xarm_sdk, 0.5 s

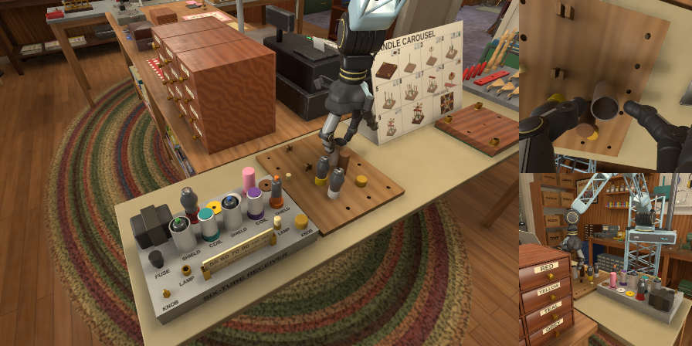R 593 -396 93, 0 -1 -100, -26 -97 1, 53, tips 0 -39 176, 30 125 157, 0 37 178, -30 117 163. Camera 398 239 560, 44 -59 -68, -82 -58 -3
arm.set_servo_cartesian([592.5, -395.7, 93.2, 179.6, -0.1, -15.0])
arm.set_gripper_position(295)
arm.move_thumb(0.0, -39.2, 176.2)
arm.move_index(30.3, 124.9, 156.7)
arm.move_middle(0.0, 37.0, 177.9)
arm.move_ring(-30.3, 117.3, 163.4)

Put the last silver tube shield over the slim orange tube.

arm.set_servo_cartesian([592.6, -395.9, 85.4, 179.6, -0.2, -15.0])
arm.set_gripper_position(124)
arm.move_thumb(0.0, -23.5, 173.3)
arm.move_index(30.3, 120.4, 160.7)
arm.move_middle(0.0, 18.1, 174.1)
arm.move_ring(-30.3, 121.6, 159.2)
